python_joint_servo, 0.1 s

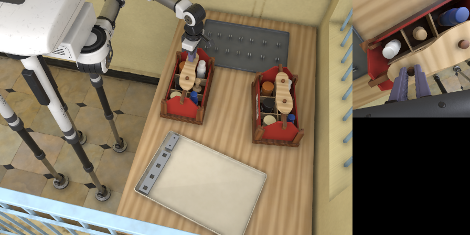R joints -96 99 80 124 77 92 -15, 572 209 193, 1 -2 -100, -25 -97 2, 14. Torso joints 610. Base. Camera 725 -746 1279, -12 51 -85, 97 23 0
arm.servo_j([-1.671, 1.720, 1.404, 2.158, 1.341, 1.608, -0.253])
arm.gripper.move(0.014)
torso.move(0.610)
base.move(0.000, 0.000, 0.000)

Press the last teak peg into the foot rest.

arm.servo_j([-1.669, 1.711, 1.423, 2.160, 1.358, 1.599, -0.254])
arm.gripper.move(0.000)
